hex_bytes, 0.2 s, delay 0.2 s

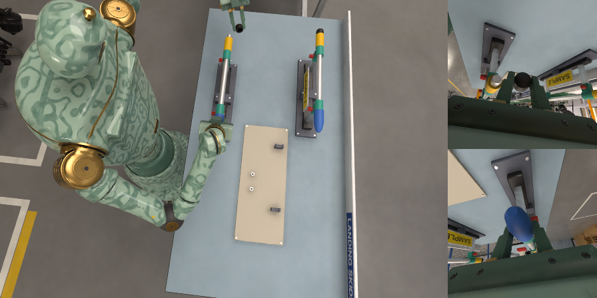R -19 901 363, 7 76 64, -99 0 11, 35. L 62 896 779, 22 74 -63, 97 -15 17, 29. Base. Camera 1933, 0 96 28, 100 0 0

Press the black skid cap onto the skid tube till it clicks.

800800800800800800FFD7BB771835808800928D3D800800800
